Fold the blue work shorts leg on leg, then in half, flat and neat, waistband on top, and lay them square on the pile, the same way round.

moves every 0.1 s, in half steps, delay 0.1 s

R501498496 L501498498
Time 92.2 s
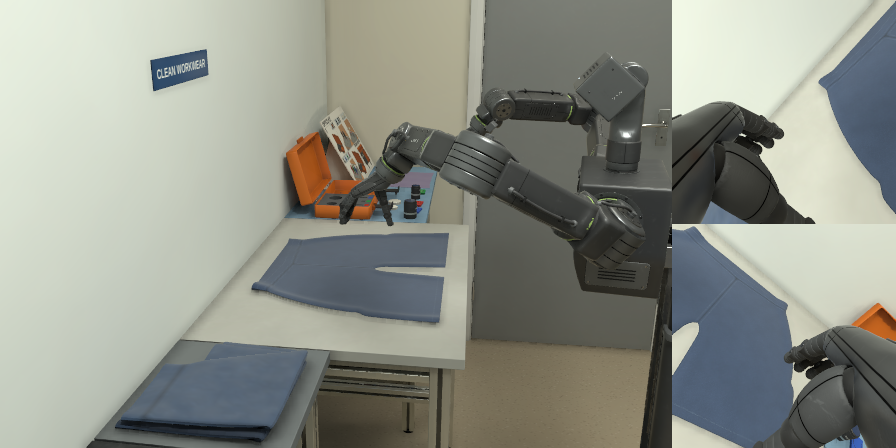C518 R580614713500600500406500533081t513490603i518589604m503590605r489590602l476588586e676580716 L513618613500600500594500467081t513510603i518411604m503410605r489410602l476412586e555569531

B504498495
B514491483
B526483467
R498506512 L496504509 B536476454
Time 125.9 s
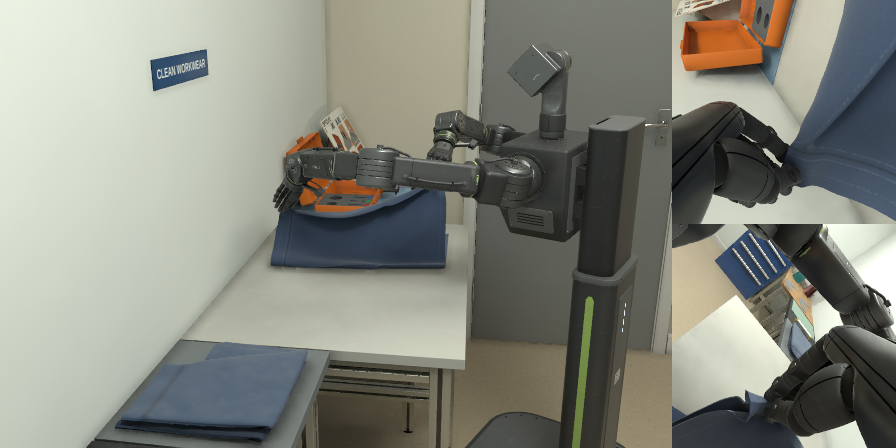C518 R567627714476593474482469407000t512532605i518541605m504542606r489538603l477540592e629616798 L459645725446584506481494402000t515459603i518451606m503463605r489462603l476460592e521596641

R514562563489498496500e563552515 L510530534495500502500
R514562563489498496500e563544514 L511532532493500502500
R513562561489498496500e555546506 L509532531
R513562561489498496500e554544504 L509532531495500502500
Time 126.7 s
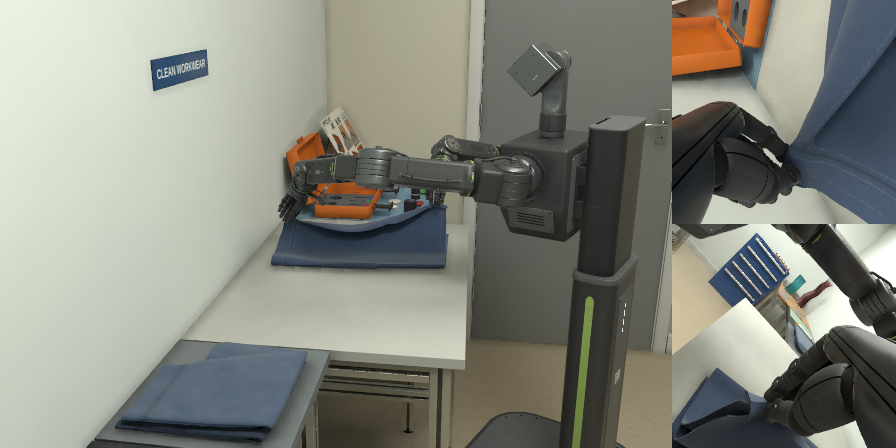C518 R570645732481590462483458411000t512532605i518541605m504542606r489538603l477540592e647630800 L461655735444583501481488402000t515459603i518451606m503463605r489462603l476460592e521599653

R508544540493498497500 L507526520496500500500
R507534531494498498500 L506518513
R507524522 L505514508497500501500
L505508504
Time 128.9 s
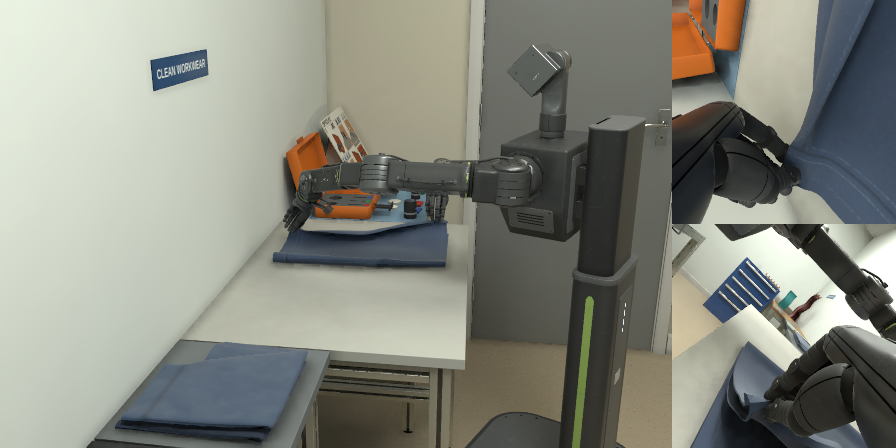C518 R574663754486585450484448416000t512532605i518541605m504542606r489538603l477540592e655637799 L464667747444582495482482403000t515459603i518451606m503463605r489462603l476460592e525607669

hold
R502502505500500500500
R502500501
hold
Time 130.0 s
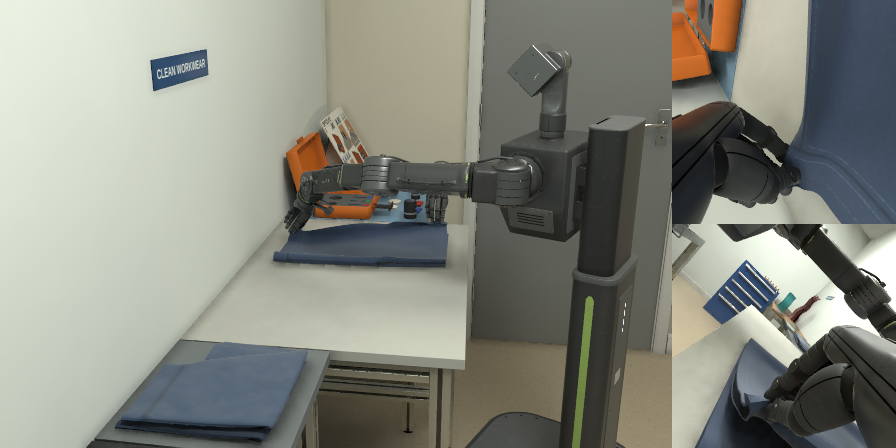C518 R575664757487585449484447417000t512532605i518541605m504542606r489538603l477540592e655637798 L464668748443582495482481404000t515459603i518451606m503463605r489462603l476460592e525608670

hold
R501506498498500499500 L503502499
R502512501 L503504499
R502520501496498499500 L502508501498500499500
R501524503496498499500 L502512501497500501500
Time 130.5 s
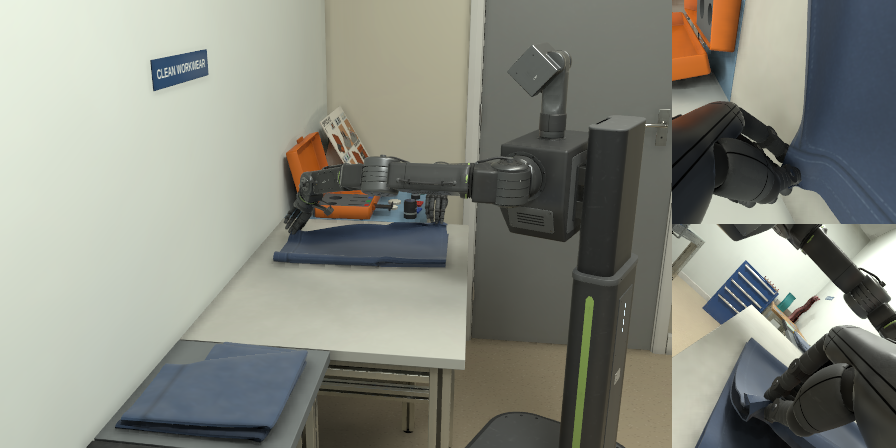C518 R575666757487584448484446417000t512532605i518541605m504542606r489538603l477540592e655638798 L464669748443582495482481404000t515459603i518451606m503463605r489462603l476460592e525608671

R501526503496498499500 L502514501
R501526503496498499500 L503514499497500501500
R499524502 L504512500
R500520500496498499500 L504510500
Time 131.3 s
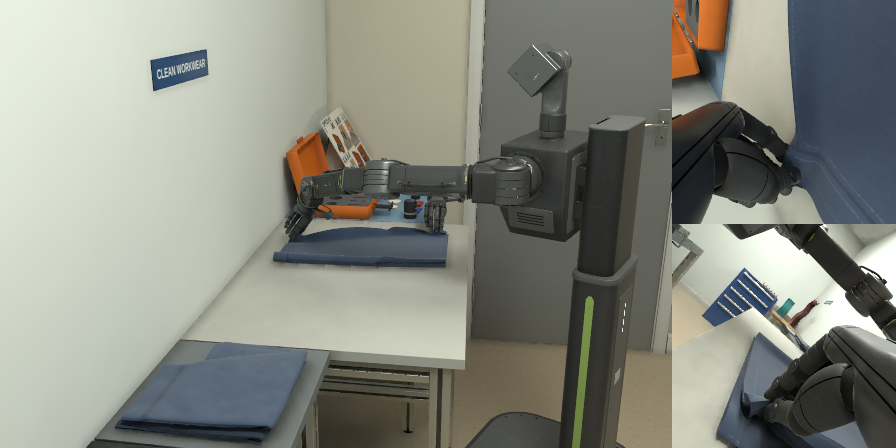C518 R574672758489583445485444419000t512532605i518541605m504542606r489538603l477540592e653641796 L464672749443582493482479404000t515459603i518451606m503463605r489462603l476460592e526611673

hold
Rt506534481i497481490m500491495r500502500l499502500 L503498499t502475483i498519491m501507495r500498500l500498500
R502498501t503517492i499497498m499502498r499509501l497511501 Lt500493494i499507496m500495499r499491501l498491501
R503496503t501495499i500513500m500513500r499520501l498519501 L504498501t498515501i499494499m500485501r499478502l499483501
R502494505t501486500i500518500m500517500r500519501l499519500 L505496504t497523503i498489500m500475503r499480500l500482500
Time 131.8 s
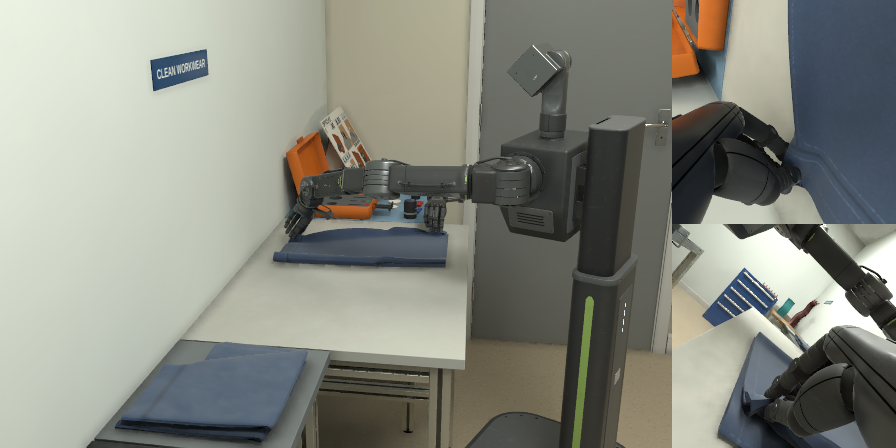C518 R574672758489583445485444419000t511534603i518546606m502546605r489546603l475549593e653641796 L464672749443582493482479404000t516460601i519448605m503459604r489454604l475452593e526611673

R503494510t502481501i499518499m501517500r501512499l501512499e496488505 L506494507t496527503i499489500m500478501r501486499
R504496512t501486501i499512499m501510500r501507498l501506499e497484507 L505492508t498518501i499490500m501483498r501494498
R505496515t500495500i499504500m501504500l502504499e497482507 L506492513t500506500i500497500m500496498r501497499l501495499
R505496519e497484507 L507490516t500499500m500501500
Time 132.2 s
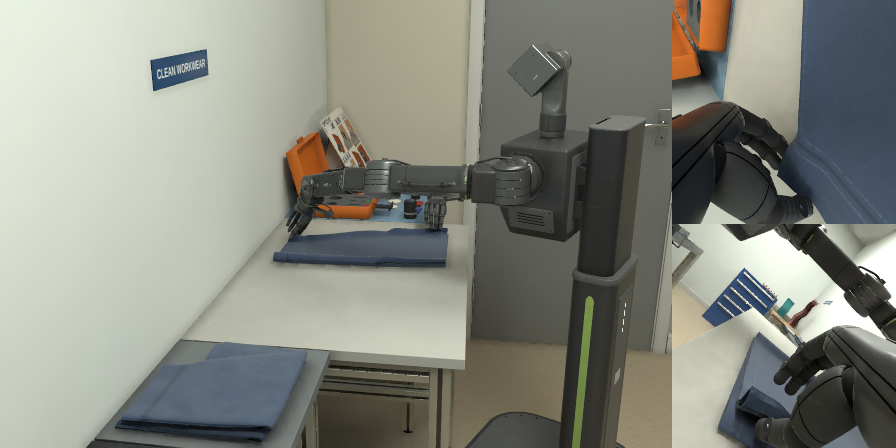C518 R575671760489583445485444419033t513517604i517562605m504562605r490560602l476562592e653639797 L464671751443582493481479404036t512485604i517437605m504436604r489439602l476439592e527611675

R508494524i500499500e500484506 L509488521i500502500
R507492531e497484507 L510486523
R508490535e496472511 L513484528i500501500
R508486540e494454517 L513480533
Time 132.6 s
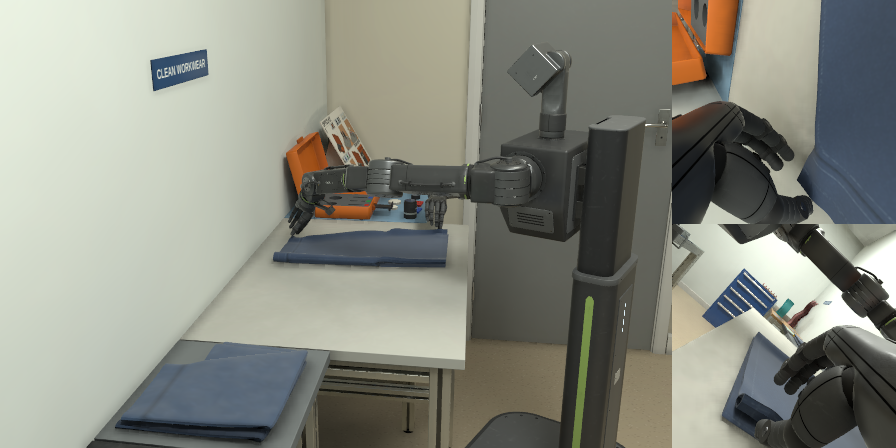C518 R576670765489583445485444419032t513517604i517561605m504561605r490561602l477563591e653636799 L465669755443582493481479404031t512483604i517439605m504439605r490438602l477437592e529611680

R509476542e490436522 L514472535
R509466542e491422522 L519464535
R510456540e490414522 L521456529
R508448535e489410517 L523448524
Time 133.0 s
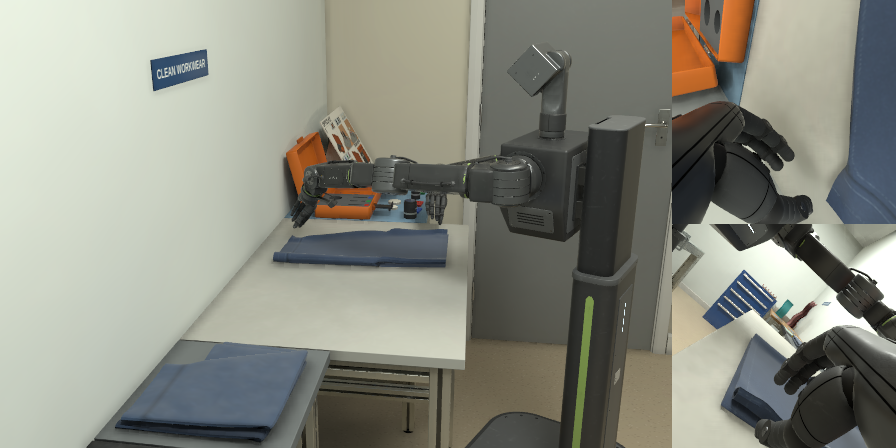C518 R577665772489583445485444419032t513517604i517561605m504561605r490561602l477563591e653625802 L468664762443582493481479404031t512482604i517439605m504439605r490438602l477437592e533611686

R507442526e491416514 L523448518
R505440519e490426509 L522450510
R503456510e494450504 L516466504
hold
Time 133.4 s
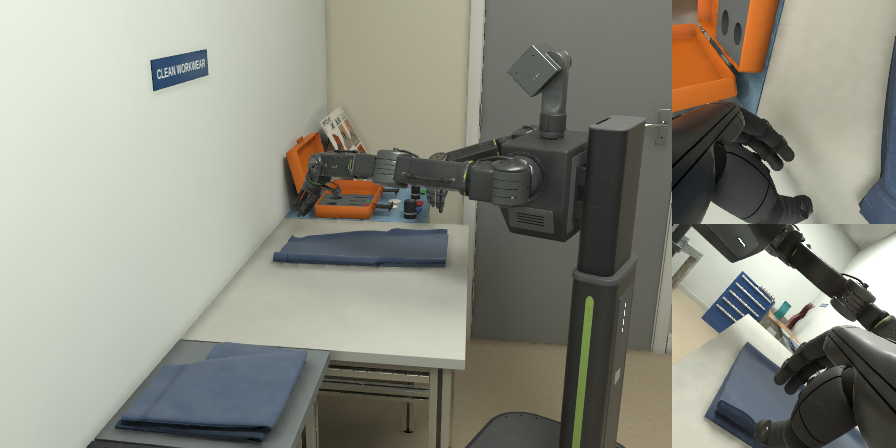C518 R578657776489583445485444419032t513517604i517561605m504561605r490561602l477563591e652613804 L470657764443582493482479404031t512482604i517439605m504439605r490438602l477437592e533606686

hold
R501494498
L504496495
R501498496
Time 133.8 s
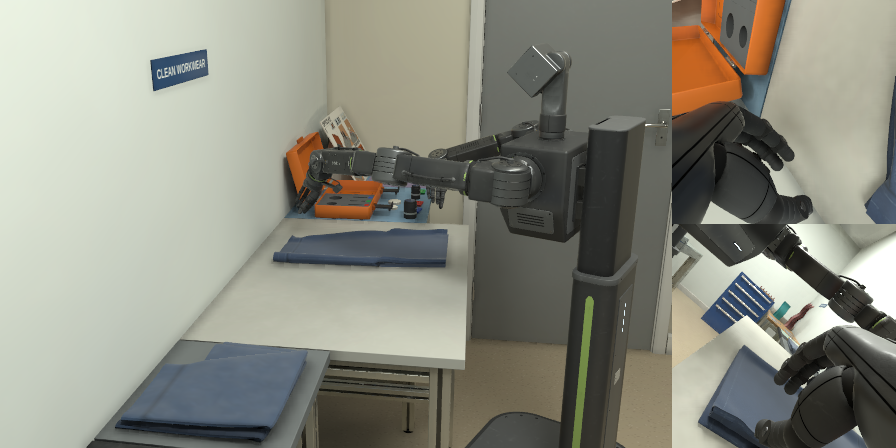C518 R578656776489583445485444419032t513517604i517561605m504561605r490561602l477563591e652611804 L471656764443582493482479404031t512482604i517439605m504439605r490438602l477437592e533606686

hold
hold
B500500501
B499496508
B497488522
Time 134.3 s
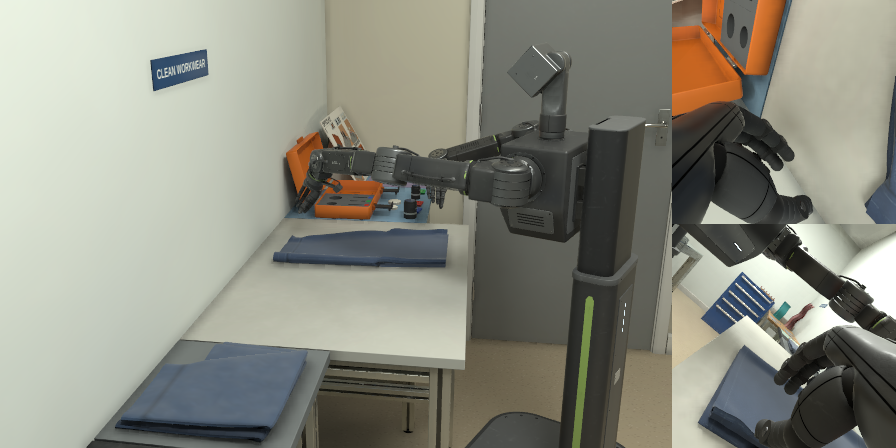C518 R577656775490583445485444419032t513517604i517561605m504561605r490561602l477563591e651611805 L470656763443582493482479404031t512482604i517439605m504439605r490438602l477437592e533605685

B495480537
B493473550
B492468560
B492464567
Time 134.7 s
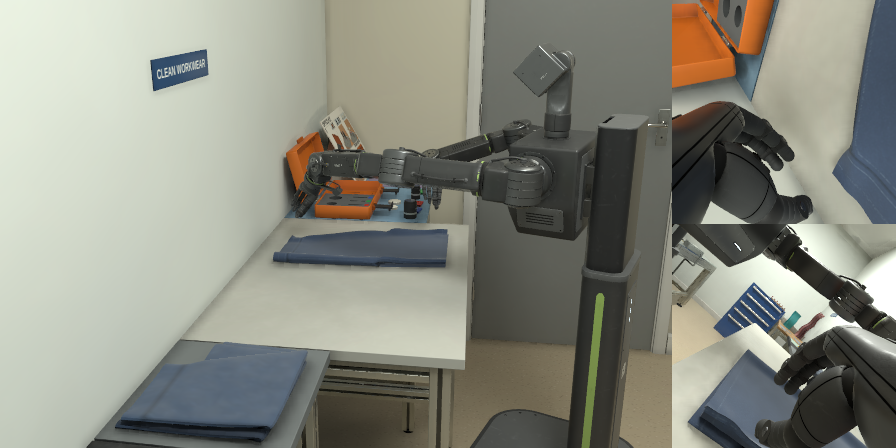C518 R572656772498583444497444417032t513517604i517561605m504561605r490561602l477563591e641611812 L468656744445582485497479402031t512482604i517439605m504439605r490438602l477437592e542605677

B492463569
B492464568
B492467563
B493471555
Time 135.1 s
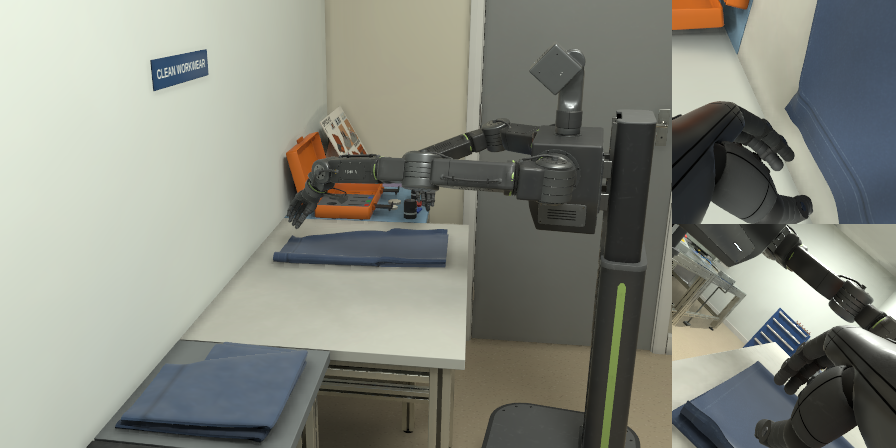C518 R566656767509583444514444419032t513517604i517561605m504561605r490561602l477563591e625611820 L469656719449582473517479404031t512482604i517439605m504439605r490438602l477437592e555605667

B494477543
B496485529
B498493514
hold
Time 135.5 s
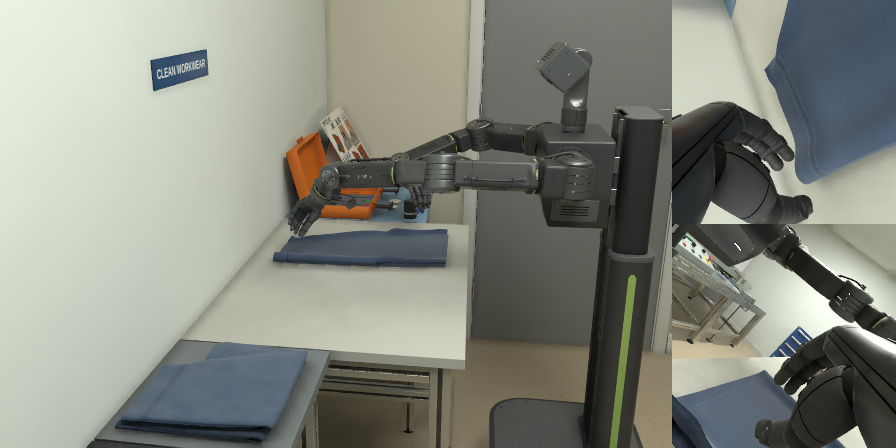C518 R563656764515583446522444420032t513517604i517561605m504561605r490561602l477563591e617611822 L472656707452582469526479406031t512482604i517439605m504439605r490438602l477437592e562605663

hold
hold
hold
hold
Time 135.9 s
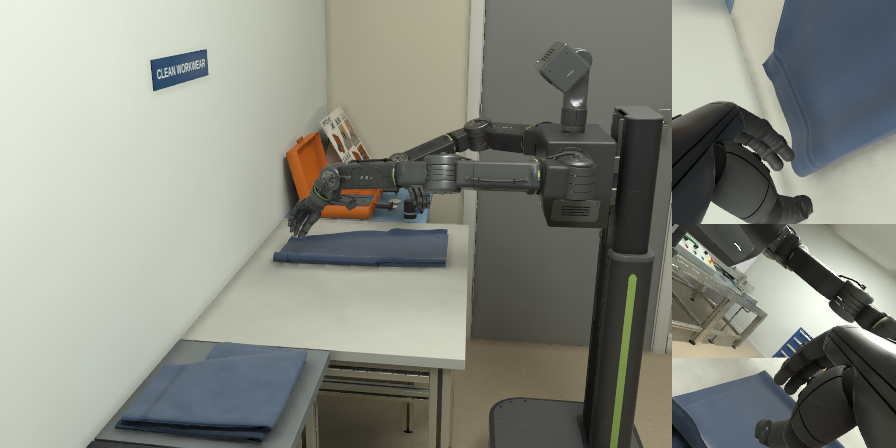C518 R563656764515583446522444420032t513517604i517561605m504561605r490561602l477563591e617611822 L472656706452582469526479406031t512482604i517439605m504439605r490438602l477437592e562605663

hold
hold
R498496499503508499500t500495500i500505500m500505500r500506500l500505500 L510496497503496499500t500505500i500496500m500496500r500495500l500495500
R494492500504516495500t500489500i500511500m500511500r500511500l500511500e509506505 L515492499505490498500t500510500i500490500m500490500r500490500l500490500
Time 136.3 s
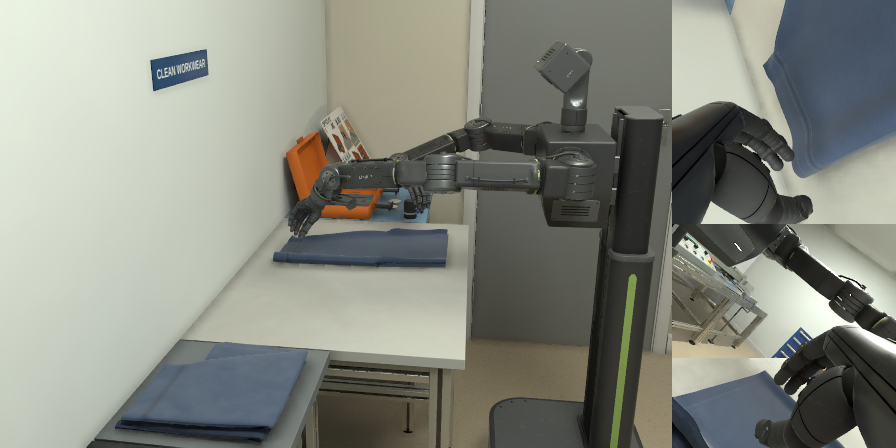C518 R563656764514583446520444420036t513515604i517564605m504564605r490564602l477566592e617611822 L472656706452582469527480406035t512484604i517437605m504437605r490436602l477434592e562605663

R489490500507524494500t500485500i500514500m500514500r500514501l500512500e520510510 L520488499508486497500t500515500i500485500m500485500r500487500l500486499
R487488499507528494500t500489500r500511500e521512512 L523488500508484497500r500489500
R485488501509532493500e523510513 L523488500510482497500
R485488501509534493500l500502499e523510513 L526490499510482495500i500498500m500498500
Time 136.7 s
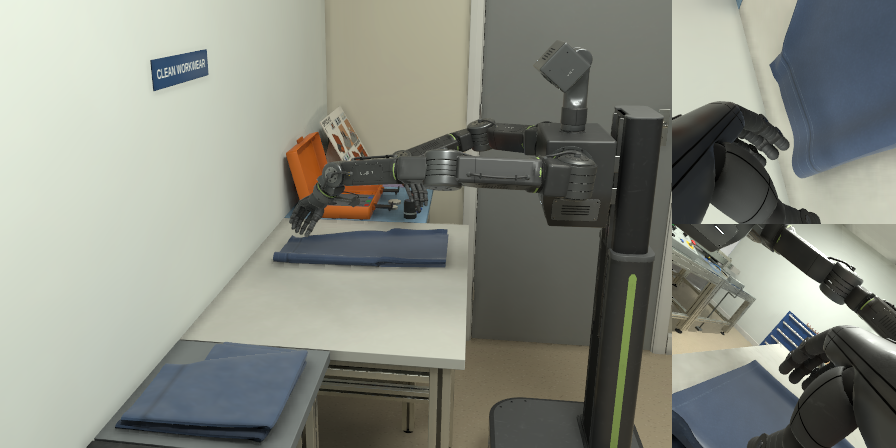C518 R560655764509585448505447415060t513503604i517576605m504576605r490576602l477576591e621613824 L475655707457584468535483408061t512497605i517424605m503424605r490424602l477422591e562602659

R483486500509536493500r500501500e527514513 L526486499512480496500
R481488499509536493500e524508511 L529488498511478494500
R481488499510538491500e526512510 L528490500513478494500
R479490498510540491500e524510509 L529490498513476494500
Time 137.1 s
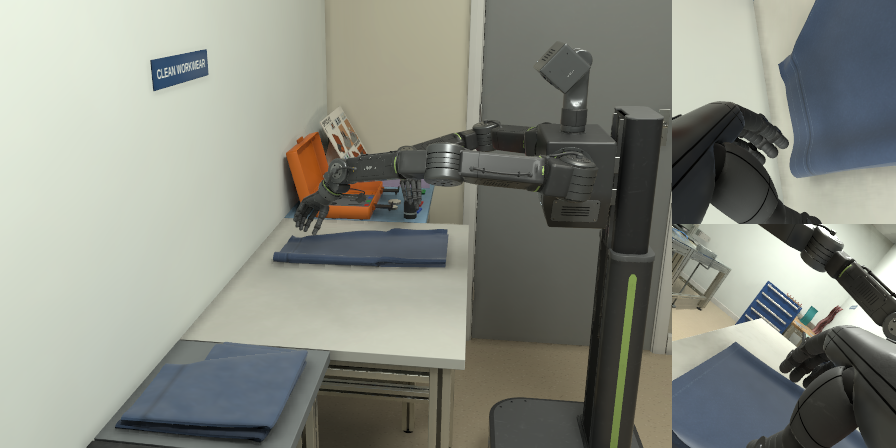C518 R557653765504587451488452413061t512502604i517576605m504576605r489577602l477575592e625614827 L479653707462587469544487411062t512498604i517423605m503423605r490424602l477422591e562597655

R477488498510542491500e522506509 L529490498513476494500
R475490497510544491500e514494508 L530490499513476494500
R474490496511544489500e512484507 L532492500513476494500
R472492494512544490500e507478505 L532492500513474494500
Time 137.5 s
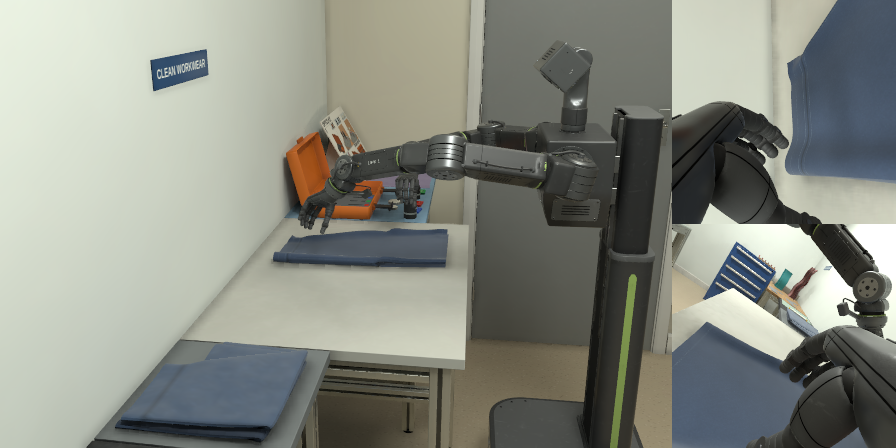C518 R552652765498590457462459417061t513502604i517576605m504576605r490577602l477575592e629613828 L484652708469591471556493418062t512498604i517423605m503424605r490424602l477422591e563592652

R472492494512546490500e503476503 L532492500514474492500e502490484
R471492493512546490500 L533494498514474492500
R469492492512546490500 L533494498516474493500
R469494490512546490500 L533496498515472495500
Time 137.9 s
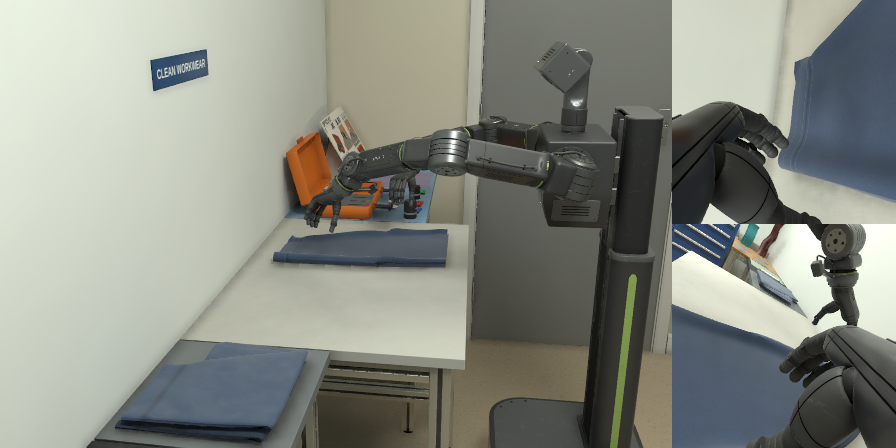C518 R547651764494593465440468427061t513502604i517576605m504576605r490577602l478575592e629609828 L489651708477594474568497427062t512498604i517423605m503424605r490424602l477422591e564589649

R468496490512548490500 L533496498515472495500e504490484
R468496490512548490500 L533498498514472492500e503500482
R466496489512548490500 L534500496514472492500
R466498489512546490500 L534502496514474492500
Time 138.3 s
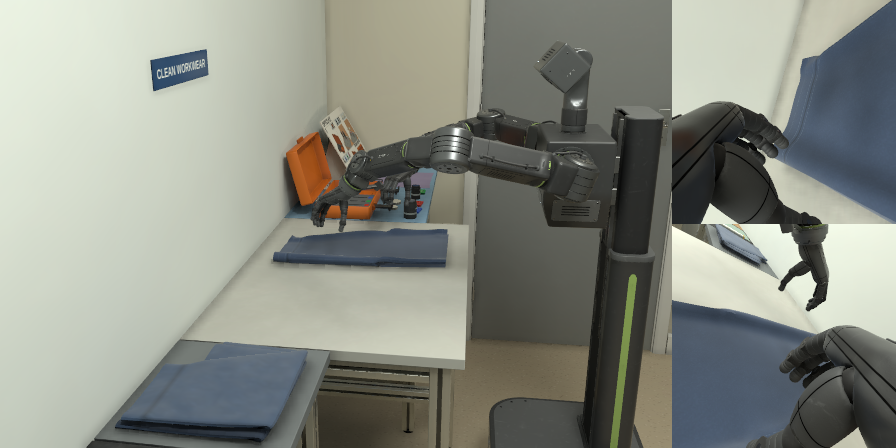C518 R542652763492596472423476441061t513502604i517576605m504576605r490577602l478575592e626602827 L494651708483596478577499436062t512498604i517423605m503424605r490424602l477422591e565587646

R466500487512546490500e456434468 L534502496513474494500
R466500487512546492500e452436462 L534502496515474495500
R464500488512546492500 L531502497513474494500
R464502488512544490500 L532504495513474494500
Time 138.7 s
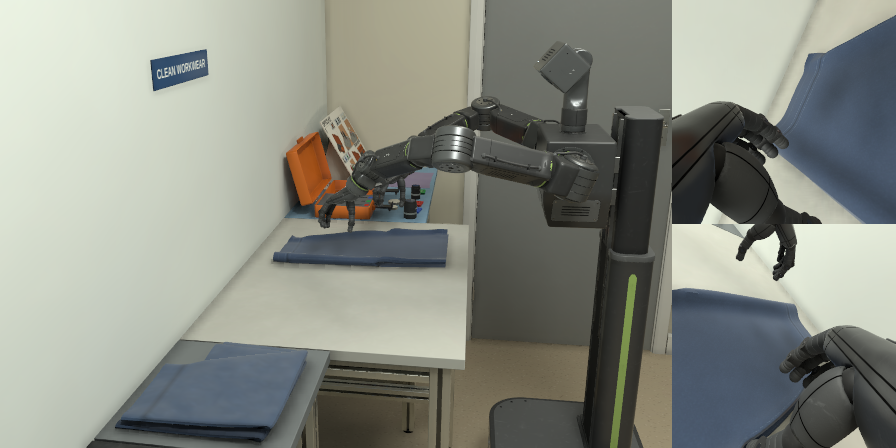C518 R536652761492598481408485463061t513502604i517576605m504576605r490577602l478575592e620592822 L499652708489598484586501450062t512498604i517423605m503424605r490424602l477422591e565586644

R464504488512544490500 L531506497513476494500
R465506486512544492500 L532506495513476494500
R465506486512542492500 L529508496513476494500
R465506485512540492500 L529506496513478494500
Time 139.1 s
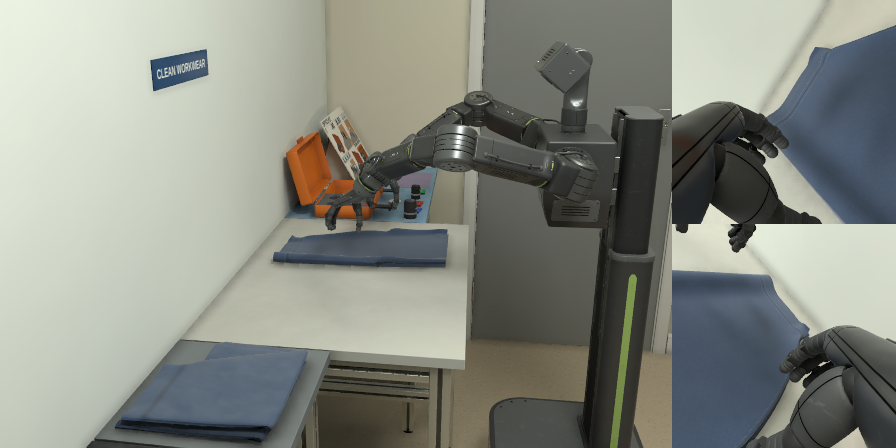C518 R531653760494599488402491482061t513502604i517576605m504576605r489577602l478575592e612589816 L503653707494599489592502460062t512498604i517423605m503424605r490424602l477422591e566585641

R467506485512538492500 L529508496511478494500
R469508486509536493500e451488449 L527508496510480495500
R471508487509534493500 L526508495510480495500
R471506487509532493500 L526508495510482495500
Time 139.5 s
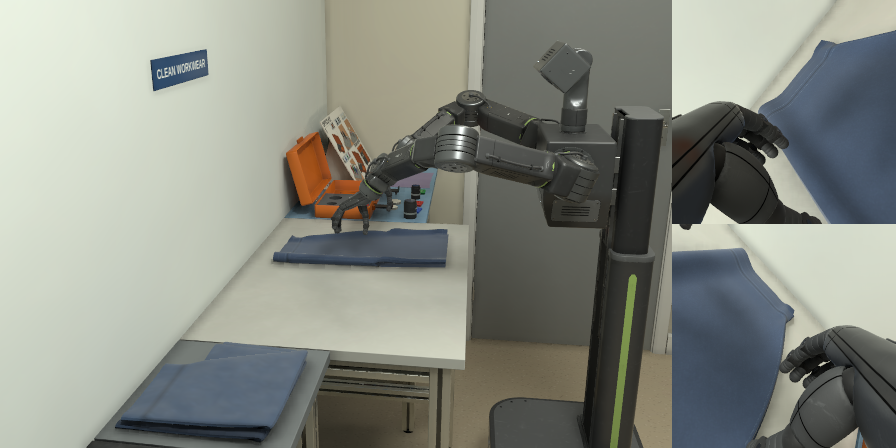C518 R525655758497600495400497502061t513502604i517576605m504576605r489577602l478575592e604587808 L508655707497600495596501472062t512498604i517423605m503424605r490424602l477422591e566585640

R473506487509530493500 L523508496508482495500
R476506489508528495500 L520508497508484497500
R484504492 L516506498
L511502498503494499500
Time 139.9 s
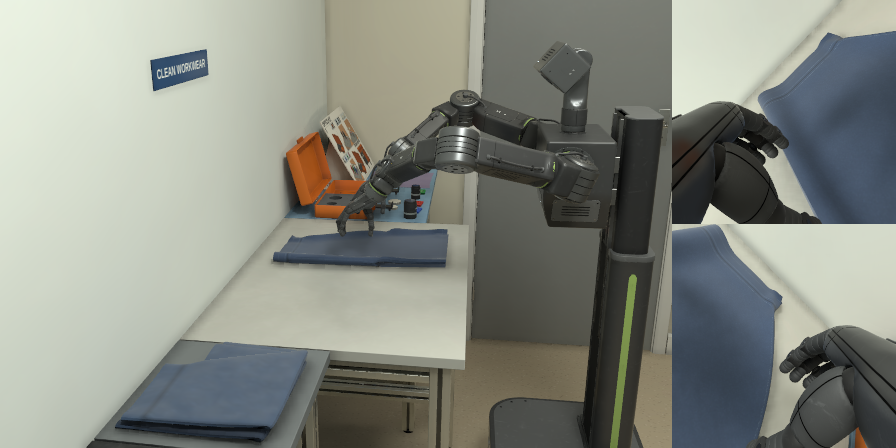C518 R521656757500600500402500518061t513502604i517576605m504576605r489577602l478575592e598587801 L511656707500600499598500481062t512498604i517423605m503424605r490424602l477422591e567585638

hold
R503500499500502500500 L504498500
L502498501
hold
R502500501 L502500501
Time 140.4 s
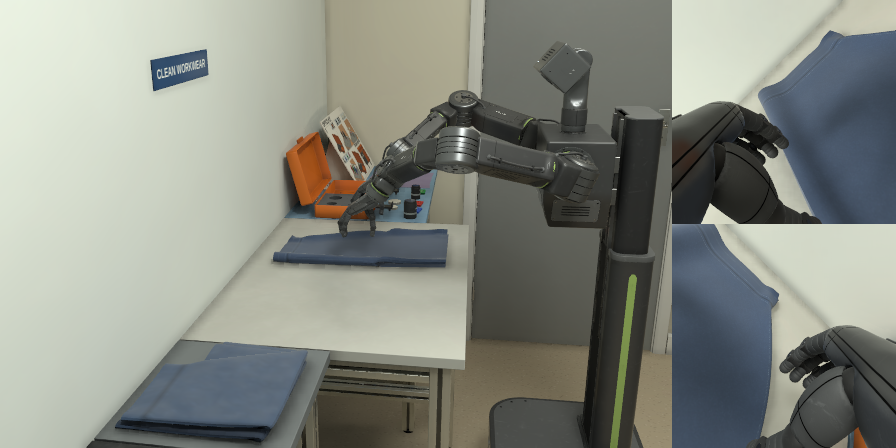C518 R521656756500600500402500519061t513502604i517576605m504576605r489577602l478575592e598587800 L511656707500600500598500481062t512498604i517423605m503424605r490424602l477422591e567585638

R502508501 L503508499
R502520501 L503520499e495510507
R502532501 L503532499e495512509
R502540501 L501540498
